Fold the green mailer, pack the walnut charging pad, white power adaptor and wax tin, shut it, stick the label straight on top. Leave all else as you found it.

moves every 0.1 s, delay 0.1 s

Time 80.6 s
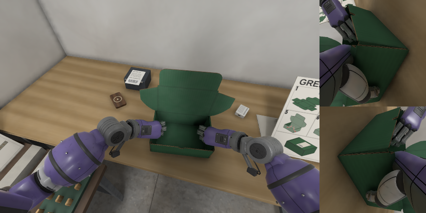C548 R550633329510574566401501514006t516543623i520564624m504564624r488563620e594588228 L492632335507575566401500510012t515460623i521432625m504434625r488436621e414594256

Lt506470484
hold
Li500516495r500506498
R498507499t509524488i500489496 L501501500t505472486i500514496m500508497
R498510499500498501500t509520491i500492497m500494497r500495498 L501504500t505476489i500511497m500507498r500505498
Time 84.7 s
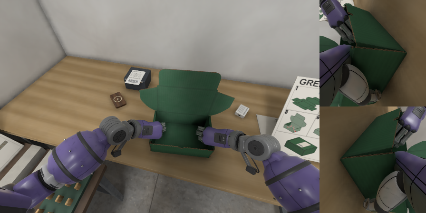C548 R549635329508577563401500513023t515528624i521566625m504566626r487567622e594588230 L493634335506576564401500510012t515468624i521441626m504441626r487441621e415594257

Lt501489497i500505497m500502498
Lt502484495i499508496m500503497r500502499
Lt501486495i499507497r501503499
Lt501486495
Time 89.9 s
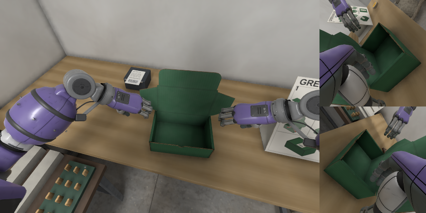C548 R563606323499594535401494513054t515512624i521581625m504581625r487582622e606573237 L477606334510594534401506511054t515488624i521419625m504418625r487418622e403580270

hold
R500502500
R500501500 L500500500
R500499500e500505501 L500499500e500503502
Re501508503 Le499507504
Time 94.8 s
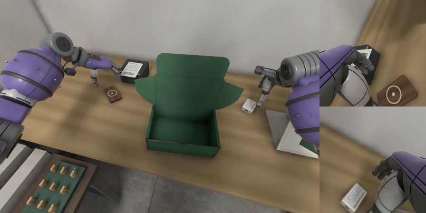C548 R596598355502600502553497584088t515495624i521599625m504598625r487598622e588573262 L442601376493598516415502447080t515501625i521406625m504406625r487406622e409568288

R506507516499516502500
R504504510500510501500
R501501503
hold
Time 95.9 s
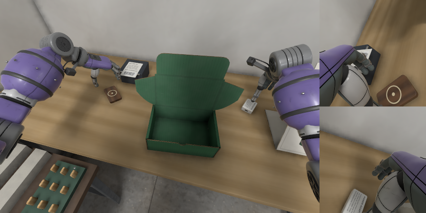C548 R597600359501600500566499575088t515495624i521599625m504598625r487598622e583571267 L442601376493598516415502447080t515501625i521406625m504406625r487406622e409568288

hold
hold
hold
L500513501t500499500i500502500m500501500r500502500
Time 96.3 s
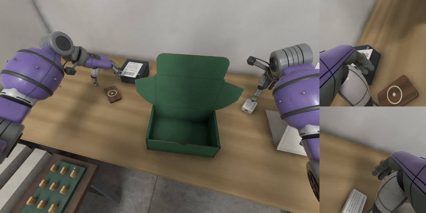C548 R597600359501600500566499575088t515495624i521599625m504598625r487598622e584571267 L442600376493598516415502447080t515501625i521406625m504406625r487406622e409568288

L501526501500499500500t500493501i500506501m500503501
L501531501t500499500i500502500m500501500
L501528501500499500500t500493500i500505500m500503500
L501523501500499500500t500501499i500498500m499500500
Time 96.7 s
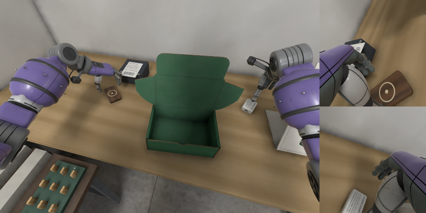C548 R597600359501600500566499575088t515495624i521599625m504598625r487598622e584571267 L442612377493599516416502446072t515497625i521410625m504408625r487407622e411572287

L500519500
L500517500m500499500
L500515500
L500509500
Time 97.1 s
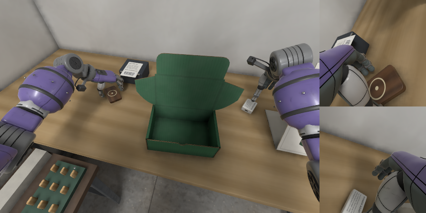C548 R597600359501600500566499575088t515495624i521599625m504598625r487598622e584571267 L442620377493599516416502445075t515498624i521408626m504408625r487407622e413574286

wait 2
Lt500496500i500502500m500503500r500502500
Lt500494500i500504500m500505500r500504500
Lt500494500m500505500
Lt500494500i500504500m500505500r500504500
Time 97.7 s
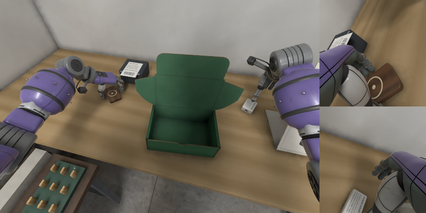C548 R597600359501600500566499575088t515495624i521599625m504598625r487598622e584571267 L442620377493598516416502445067t515494624i521411626m504412625r487410622e413574286

Lt500495500i500504500m500505500r500504500
Lt500495500i500504500m500505500r500504500
Lt500496500i500504500m500505500r500504500
Lt500501500i500504500m499500500r500505500
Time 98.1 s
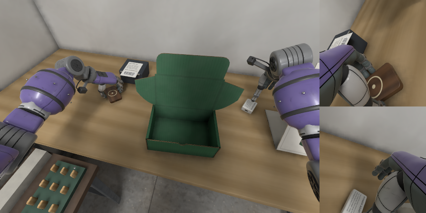C548 R597600359501600500566499575088t515495624i521599625m504598625r487598622e584571267 L442620377493598516416502445057t515488624i521416626m504417625r487415622e413574286

Li500505500r500505500
Li500505500m500499500r500505500
Lt500492500i500502500m501502500
Lt501484499i499504499m501505499
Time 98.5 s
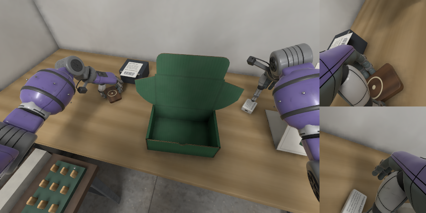C548 R597600359501600500566499575088t515495624i521599625m504598625r487598622e584571267 L442620377493598516416502445056t515490624i521420626m504417625r487421622e413574286

L500498500t502478497i499508499m500506499
L500490500t501481498i500510499r500502499
L500479499t501481497i500512499m500508499r500503499
L502466494500503500500
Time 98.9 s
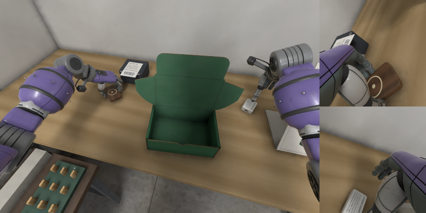C548 R597600359501600500566499575088t515495624i521599625m504598625r487598622e584571267 L442616376492598516416502445053t516486624i521418625m504418625r487422621e412573286

L504458486500507500500
L506457478500509500500t500481497
L508461471499510500500
L510470463499510499500
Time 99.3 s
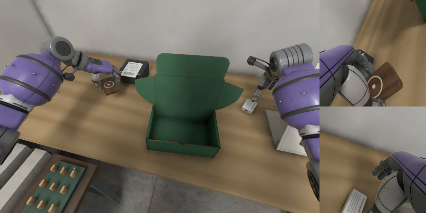C548 R597600359501600500566499575088t515495624i521599625m504598625r487598622e584571267 L445598368494598517410502456053t516486624i521419625m504418625r487423621e405569284

L512479458499509499500
L513486453499509500500e483502478
L514492451499510500500e483502476
L516496451499510500500e484501476
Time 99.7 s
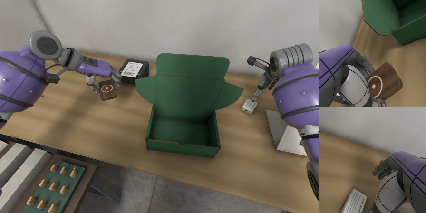C548 R597600359501600500566499575088t515495624i521599625m504598625r487598622e584571267 L451591349496598517405502469053t516486624i521419625m504418625r487423621e397569274

L519498454499509499500
L525500462499509499500
L532501471499510500500
L540501480499510500500
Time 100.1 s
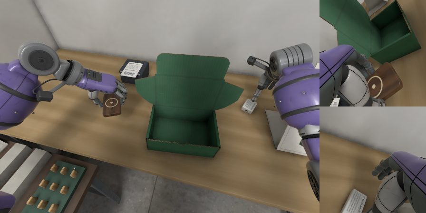C548 R597600359501600500566499575088t515495624i521599625m504598625r487598622e584571268 L462591332499598518402502483053t516486624i521419625m504418625r487423621e395570270

L546501488499509499500
L550502492500509499500
L552502494500509500500
L551501494500509500500
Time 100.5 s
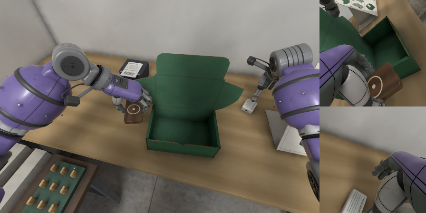C548 R597600359501600500566499575088t515495624i521599625m504598625r487598622e584571267 L483591328501599517400502496053t516486624i521419625m504418625r487423621e407575280

L551501494500509499500t499481497e541512521
L551502494500509499500
L549503494500509499500
L529502497
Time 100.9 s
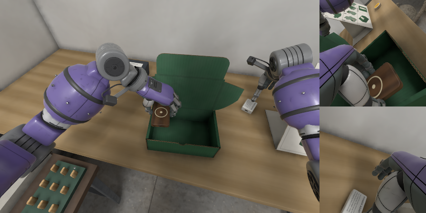C548 R597600359501600500566499575088t515495624i521599625m504598625r487598622e583571267 L505593326504599516401502510053t515486624i521419625m504418625r487423621e425579289

L510500499500502500500
hold
hold
hold
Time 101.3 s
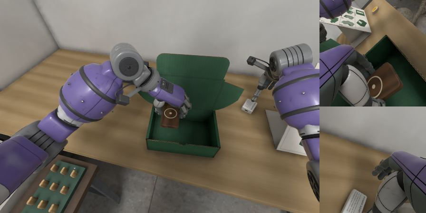C548 R597600359501600500566499575088t515495624i521599625m504598625r487598622e584571267 L508593325504599516401502512053t515486624i521419625m504418625r487423621e427580290

hold
L500519500
L500538500
L500544500
L500538500
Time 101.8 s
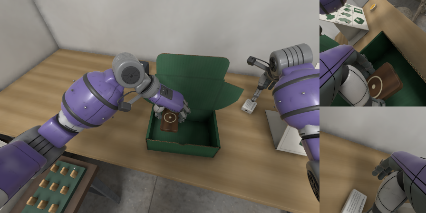C548 R597600359501600500566499575088t515495624i521599625m504598625r487598622e584571267 L508603326504599516401502512053t515486624i521419625m504418625r487423621e426583285

L500533500
L500527500
L500520500
L500514500
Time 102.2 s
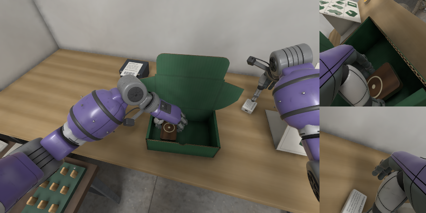C548 R597600359501600500566499575088t515495624i521599625m504598625r487598622e584571267 L508616326504599516401502512053t515486624i521419625m504418625r487423621e425587280

L500509500
hold
hold
hold
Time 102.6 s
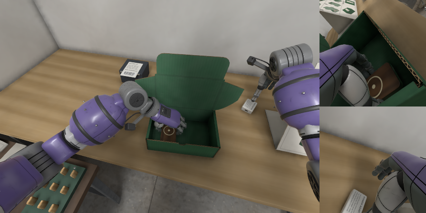C548 R597600359501600500566499575088t515495624i521599625m504598625r487598622e584571267 L508620326504599517401502512053t515486624i521419625m504418625r487423621e425587280

R500513499t500502500i500498500m500499500r500498500 Lt499490499i500506499m500504499r500501500
R500526499500499500500t501508501i500495501m500497500 L500497500t501500500i500501500m500501500r500501500
R499531499t500502500i500498500m500499500 L500481500t500501500i500499500m500499500r500499500
R499528500500499500500t500507501i500495501m500497500 L500463500t500501500i500498500m500498500r500498500
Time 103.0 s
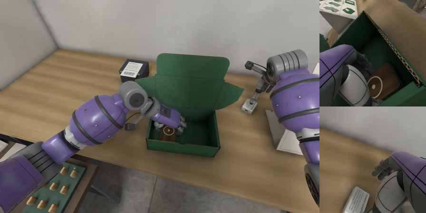C548 R597607359501600500565500576081t515499625i521595626m504596625r487597622e582574266 L508618325504599516401502512055t515488624i521418625m504418625r487423621e425586281

R500523499t500498499i500501499m501500500 L497456501t500501500i500497500m500497500r500496500
R500519499 L492457501t500503500i500497500m500497500r500496500
R500517500m500501500 L482463502501500499500t500506500i500495500m500495500r500491500
R499515500i500501500 L473470503r500492500e481490501
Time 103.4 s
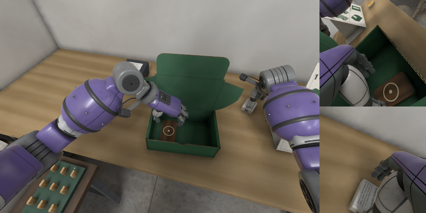C548 R597617359501600500565500576082t515499624i521595625m504596625r487597622e581576265 L505600326504598517401502512061t515490624i521415625m504414625r487418621e422581286

R499509500 L462479504501499499500m500498500
L454488505502499499500
L449493506502499499500
L448496505502499499500
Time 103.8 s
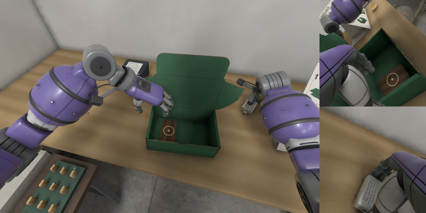C548 R597620359501600500565500576083t515498624i521596625m504596625r487597622e580577264 L488592328506598520401504511068t515495624i521412625m504412625r487412621e408575280

L448496505502499499500
L453496505502499499500
L471497504
L489499502
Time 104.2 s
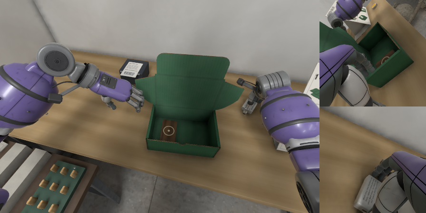C548 R597620359501600500565499576083t515498624i521596625m504596625r487597622e580577264 L467590330508597523401506509068t515495624i521412625m504412625r487411621e395569271

hold
hold
Rt500505500i500496500m500497500r500498500
Rt500507500i500494500m500495500r500495500
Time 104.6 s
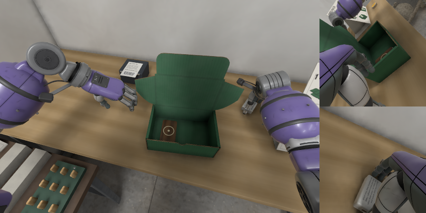C548 R597620359501600500565499576081t515499624i521595625m504595625r487596622e580577264 L466590330507597523401505509068t515495624i521412625m504412625r487411621e395569271

Rt500507500i500494500m500495500
Rt500507500i500494500m500495500r500495500
Rt500506500i500494500m500495500r500495500
Rt500506500i500494500m500495500r500495500
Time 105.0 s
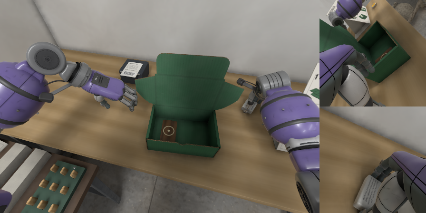C548 R597620359501600500565499576065t515507624i521587625m504589625r487589622e580577264 L466590330507597523401505509068t515495624i521412625m504412625r487411621e395569271

Rt500501500i500499500m500495500r500495500
Rm500495500r500495500
Rt500506500i500496500m500499500r500494500
Rt500515500i500492500m500499500
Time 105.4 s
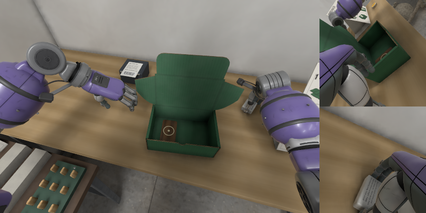C548 R597620359501600500565499576063t515507624i521586625m504585625r487583622e580577264 L466590330507597523401505509068t515495624i521412625m504412625r487411621e395569271

Rt501522499i500489500m500497500r500498500
Rt501522498m500496499r500498500
R500499500i500488499m500494499
R500490500i499487499
